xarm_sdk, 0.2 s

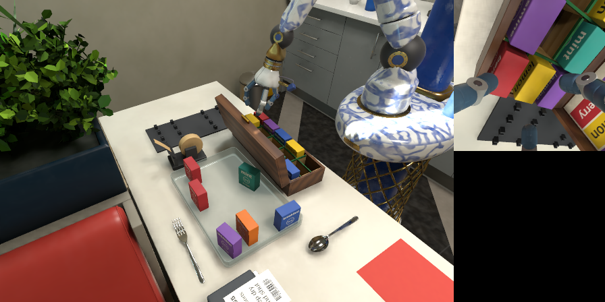R 358 -277 122, 29 -5 -96, 95 -6 29, 68, tips 0 -43 146, 36 21 146, -36 20 146. Base. Camera 884 427 674, -36 -66 -66, -86 51 -4
arm.set_servo_cartesian([358.3, -277.0, 122.4, 163.0, 1.8, 86.0])
arm.set_gripper_position(405)
arm.move_thumb(0.0, -43.1, 146.1)
arm.move_index(35.9, 20.7, 146.1)
arm.move_middle(-35.6, 20.5, 146.1)
base.move(0.0, 0.0, 0.0)

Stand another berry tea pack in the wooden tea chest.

arm.set_servo_cartesian([378.6, -271.5, 163.6, 164.8, 1.9, 86.6])
arm.set_gripper_position(375)
arm.move_thumb(0.0, -39.0, 146.7)
arm.move_index(33.4, 19.5, 146.7)
arm.move_middle(-33.1, 19.3, 146.7)
base.move(0.0, 0.1, 0.0)
